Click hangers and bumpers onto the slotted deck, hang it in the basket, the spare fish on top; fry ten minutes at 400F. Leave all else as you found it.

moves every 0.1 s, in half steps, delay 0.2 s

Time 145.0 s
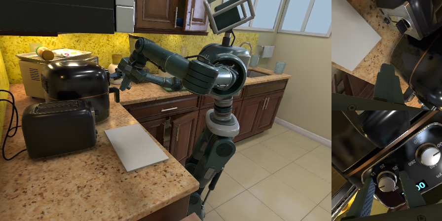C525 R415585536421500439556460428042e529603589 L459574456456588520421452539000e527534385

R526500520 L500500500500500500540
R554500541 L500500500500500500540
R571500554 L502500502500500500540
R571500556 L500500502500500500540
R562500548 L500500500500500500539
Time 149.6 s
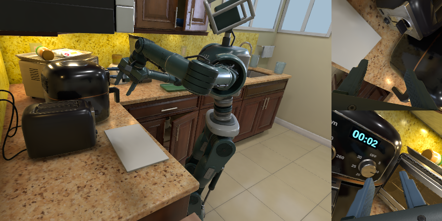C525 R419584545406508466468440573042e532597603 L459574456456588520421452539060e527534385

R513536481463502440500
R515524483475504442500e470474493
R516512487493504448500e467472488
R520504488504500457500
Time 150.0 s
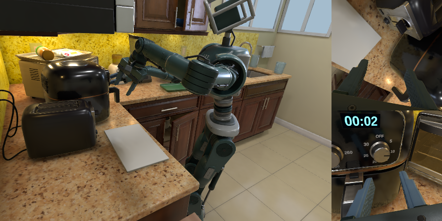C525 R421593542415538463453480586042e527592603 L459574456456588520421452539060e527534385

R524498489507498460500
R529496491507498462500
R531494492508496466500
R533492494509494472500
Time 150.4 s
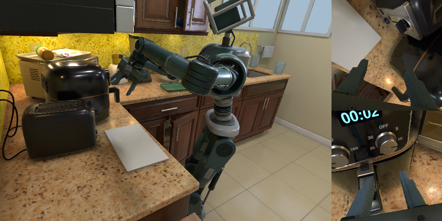C525 R426593539431563464448492585042e520584601 L459574456456588520422452539060e527534385

R531492494510494476500
R530490495508496478500
R526492497507496480500
R522492498505496485500
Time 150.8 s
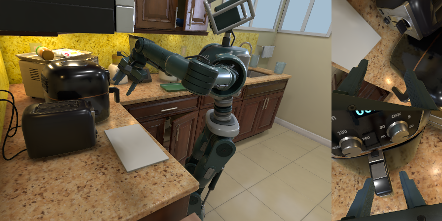C525 R433591538446577466444497583042e516579599 L459574456456588520422452539060e527534385

R516494499504498489500
R508498501
R502500500500498498500
R500500500
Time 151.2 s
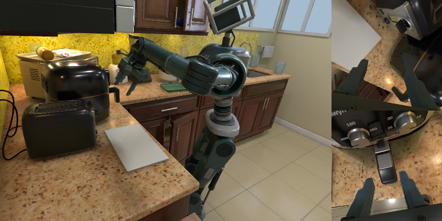C525 R437590537454582468443500582042e514576598 L459574456456588520422452539060e527534385

R500500500500500500500
hold
R500500500500500500513
R486518492
R468544481
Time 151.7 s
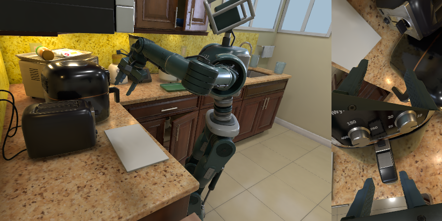C525 R437590537454583467442500582042e514576598 L459574456456588520422452539060e527534385

R458566473
R456576469
R462570472
R469558477
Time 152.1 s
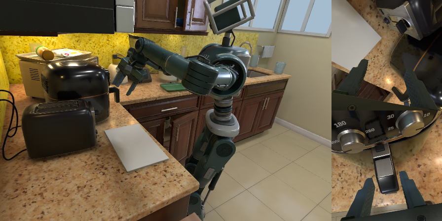C525 R430600533454583467442500582045e513579591 L459574456456588520421452539060e527534385

R474546482
R477538484
R484522489
hold
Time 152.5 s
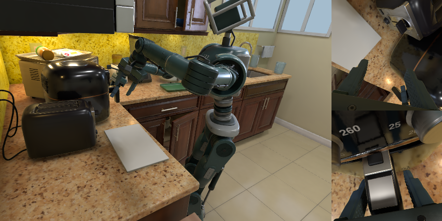C525 R424612529454583467442500581055e511581584 L459574456456588520422452539060e527534385

R500500500
hold
R500500500500500500460
R500500500500500500460
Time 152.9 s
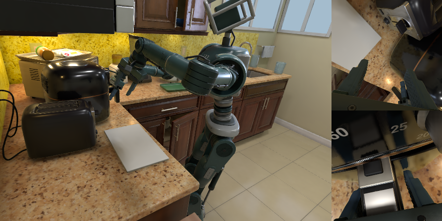C525 R422614528454583467442500582055e511582583 L459574456456588520422452539060e527534385

R500500500500500500460
R500500500500500500460
R498500500500500500490
R498500500500500500490
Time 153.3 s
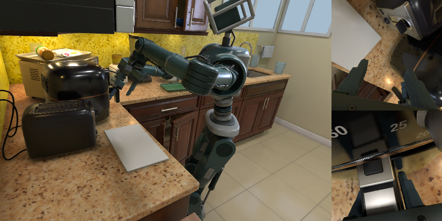C525 R422614527454583467442500581036e511582583 L459574456456588520422452539060e527534385

R498500500500500500490
hold
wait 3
R495500505500496500500
R492500510500494500500
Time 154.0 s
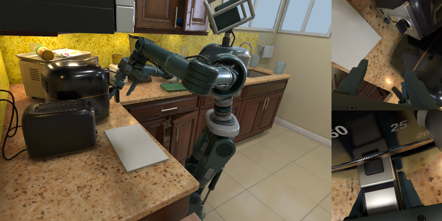C525 R422614528454583467442500581036e511582583 L459574456456588520422452539060e527534385

R490500510500492500500
R489498508500492500500
R489500504500494500500
R489500498
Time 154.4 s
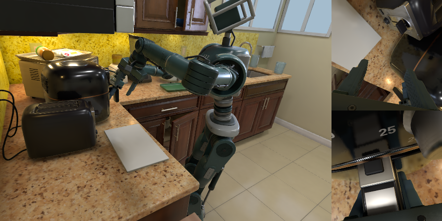C525 R421614529456583465438500578036e510580583 L459574456456588520422452539060e527534385

hold
hold
hold
L461496499504498509460
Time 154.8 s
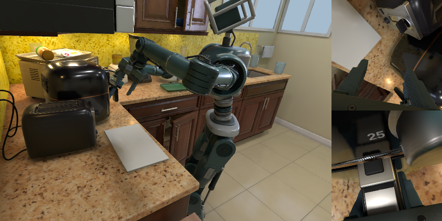C525 R420614530457583464436500577036e510580582 L460574457456587520422452539060e527534385

R493500493500504500500 L420488498507498517460
L396484497508498523460e473494519
L387480496509496527460
L386480497511496528462
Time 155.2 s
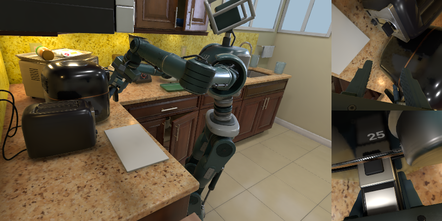C525 R420614530457583464436500577036e510580582 L446572457446581522427442536037e524534387

L383480495511498528500
L383478495509496529500
L384478497509496529500e459504534
L384484499511496528500e458504538
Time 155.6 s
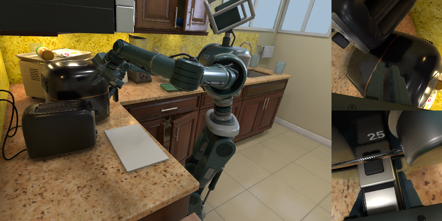C525 R420614530457583464436500577036e510580583 L421567456431567526439426529001e516535393

L384492499511496528500
L387506503511496528500
L389518506509496529500
L396522509509498527500
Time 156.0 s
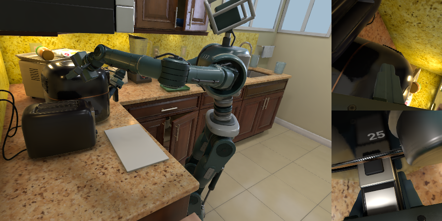C525 R420614530457583464436500577036e510580582 L397565456418549529455413521000e506538402

L408522511508498523500
L434520516507498517500
L459518522506498513500
L482512526
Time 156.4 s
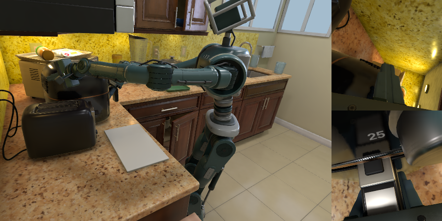C525 R420614530457583464436500577036e510580583 L378570459411534530469406515000e497545415

L498510525
L501508518
L499504504
hold
